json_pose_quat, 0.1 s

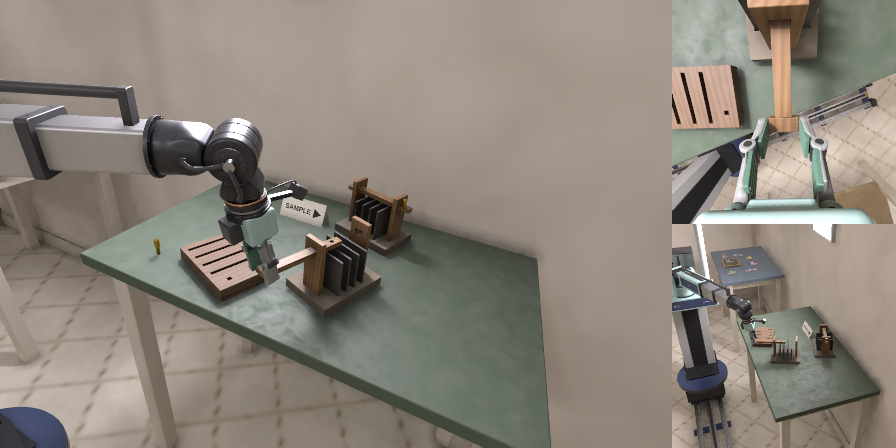R 671 358 973, 6 19 -98, 93 -37 -1, 37. Base. Camera 969 -71 1370, -32 81 -50, 90 42 9
{"arm": {"position": [0.671, 0.358, 0.973], "rotation": [0.062, -0.823, -0.558, -0.080], "gripper": 0.037}, "base": [0.000, 0.000, 0.000]}

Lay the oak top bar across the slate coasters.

{"arm": {"position": [0.685, 0.394, 0.973], "rotation": [0.063, -0.823, -0.558, -0.083], "gripper": 0.000}}
